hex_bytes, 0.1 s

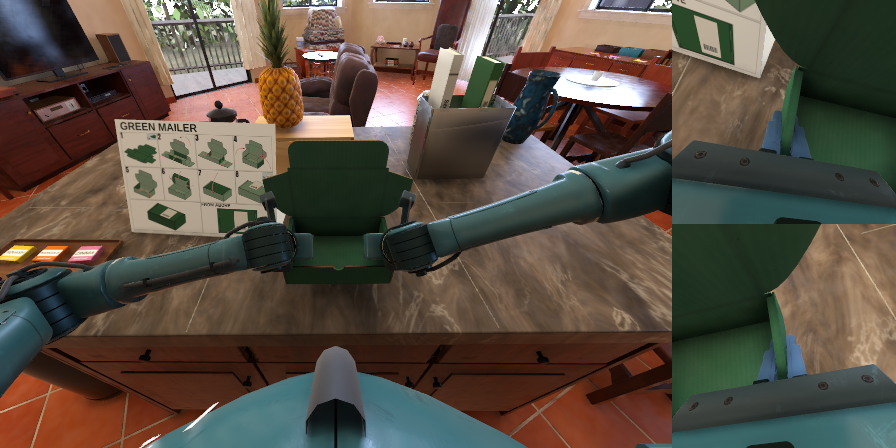R 109 425 383, 0 74 67, 100 -1 2, 9. L -101 425 378, -2 75 66, 100 0 2, 9. Base. Head 0 43. Camera 509, 0 68 73, 100 0 0

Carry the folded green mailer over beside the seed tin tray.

800800800800800800F08800800800800800800F3D7FA8DD801800800
